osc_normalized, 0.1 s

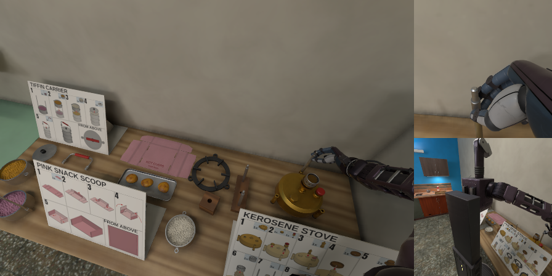R 495 -458 186, 36 57 -74, 84 -54 0, 5, tips 12 30 104, 20 48 106, 5 47 105, -9 35 47, -18 35 43. Base. Camera 126 -11 818, 62 -5 -78, -8 -100 0

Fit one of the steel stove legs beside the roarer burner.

[-0.001, 0.001, -0.016, 0.000, 0.000, 0.000, 1.00, 0.000, 0.000, 0.000, 0.000, 0.000, 0.000, 0.000, 0.000, 0.000, 0.000, 0.000, 0.000, 0.000, 0.000, 0.000, 0.000, 0.000, 0.000]
